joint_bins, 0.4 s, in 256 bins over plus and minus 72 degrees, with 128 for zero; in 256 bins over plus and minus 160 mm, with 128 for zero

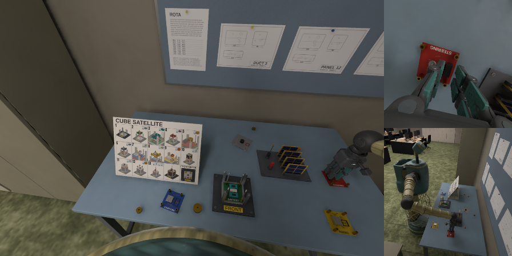R joints 100 63 57 92 94 66 -165, 741 -506 46, 0 0 -100, -21 98 0, 25. Torso joints 712. Base. Camera 130 24 746, 70 22 -68, 30 -95 0

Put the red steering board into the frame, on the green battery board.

126 127 127 127 127 125 128 57 128 128 128 128
